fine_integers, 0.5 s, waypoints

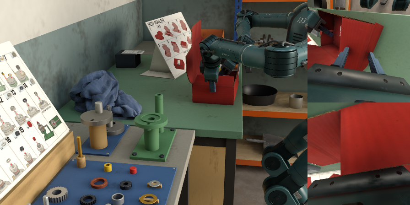R 442 -75 23, 58 -2 -81, 3 100 0, 2. L 431 157 84, -2 -58 -82, 2 82 -58, 54. Base. Camera 309 1572 523, 23 -91 -34, -97 -24 -3
44223,-7514,2335,393,25166,-84,243,43060,15676,8378,-332,-29829,9476,5426,0,0,0

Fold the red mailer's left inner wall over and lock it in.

44319,-7640,1826,377,25052,-73,22,43153,15070,7183,-348,-30840,5746,5136,-3,3,1
